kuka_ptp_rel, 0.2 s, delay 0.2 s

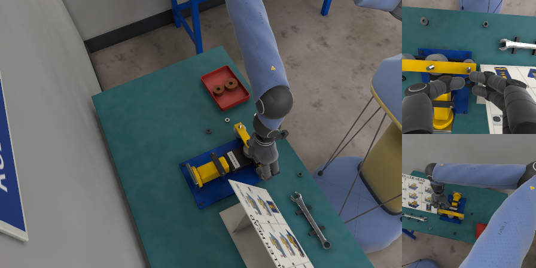R joints 109 27 -114 120 -68 7 87, 632 -62 138, 0 0 -100, -7 100 0, 10, tips 0 -20 159, 15 9 160, -15 17 161. Torso joints 750. Base. Camera 909 352 1182, -11 -50 -86, -93 35 -8

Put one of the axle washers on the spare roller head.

PTP_REL {A1 -0.27, A2 0.60, A3 0.21, A4 2.38, A5 -0.12, A6 -1.04, A7 1.67}
GRIP(0.0)
